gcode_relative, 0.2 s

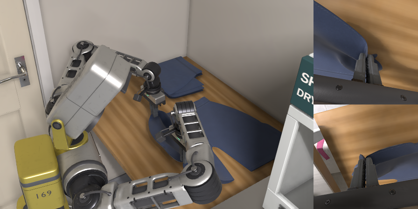R 395 -62 980, 7 3 -100, -21 98 1, 4. L 421 282 916, 8 2 -100, -20 98 0, 4. Base. Camera -50 -894 1900, 30 74 -60, 93 -37 1

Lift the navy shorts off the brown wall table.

T1 G91 G1 X18.4 Y3.9 Z21.8 A-0.2 B-1.3 C0.0 S0.0
T2 G91 G1 X10.3 Y2.3 Z13.4 A0.0 B-0.9 C0.0 S0.0
